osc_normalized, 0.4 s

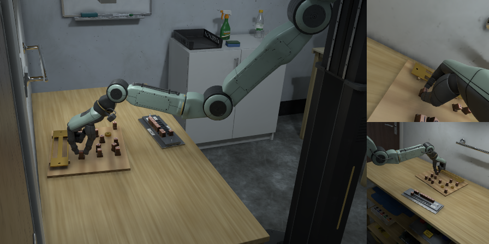R 789 -187 45, 5 -1 -100, 98 -20 6, 2, tips 20 41 149, 21 71 151, 8 53 89, -13 48 79. Base. Camera 795 1110 774, -26 -86 -43, -96 26 4

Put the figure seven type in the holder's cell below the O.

[0.001, 0.000, 0.037, 0.002, -0.006, -0.007, 1.00, 0.006, 0.039, -0.015, 0.007, -0.038, -0.016, 0.000, 0.000, -0.029, 0.000, 0.000, -0.030, 0.000, 0.000, 0.000]
